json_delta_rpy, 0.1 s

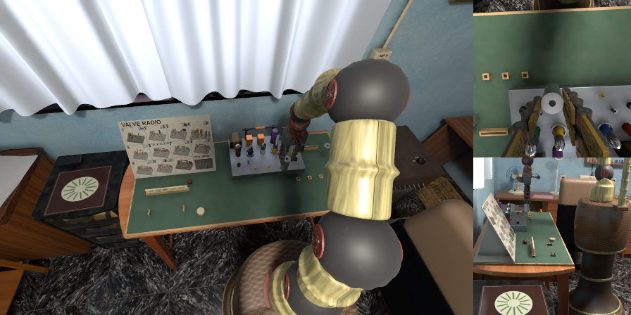R 528 -179 178, -2 0 -100, 11 99 0, 37. Base. Camera 48 173 959, 56 -13 -82, -23 -97 0

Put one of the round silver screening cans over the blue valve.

{"arm": {"position": {"x": 15.9, "y": 15.0, "z": 6.0}, "rotation": {"roll": 0.0, "pitch": 0.1, "yaw": 0.0}, "grip": 0.21}}
